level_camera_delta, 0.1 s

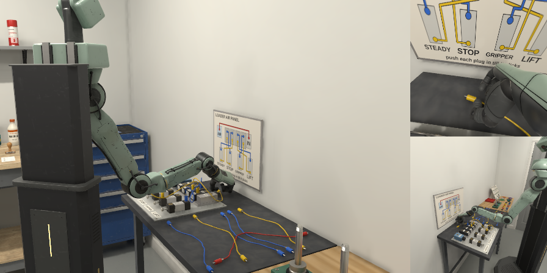R 75 641 1882, -14 87 46, 96 0 29, 13, tips 22 34 129, 23 79 131, 8 53 89, -13 49 79. Base. Camera 651, 0 19 98, 100 0 0

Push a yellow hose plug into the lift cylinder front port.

R497503504500500500501t500500500i500500500m500500500r500500500 B500500500
